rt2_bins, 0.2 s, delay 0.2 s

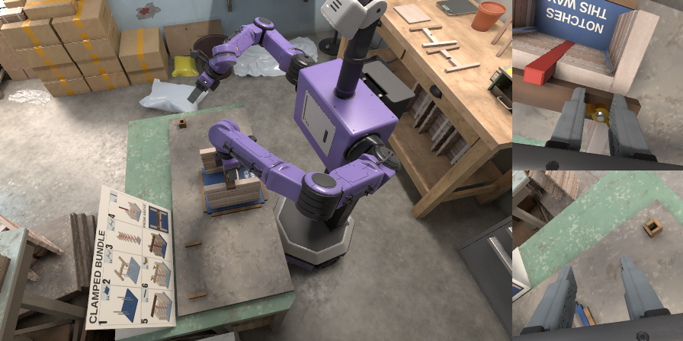R 481 -341 285, 65 -14 -75, -50 -82 -28, 48. L 456 7 205, 0 0 -100, 8 100 0, 28. Base. Camera 567 557 1042, -19 -52 -83, -93 38 -2

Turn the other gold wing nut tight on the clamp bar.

0 128 128 128 128 128 128 126 128 128 128 128 128 128 126 128 128 128
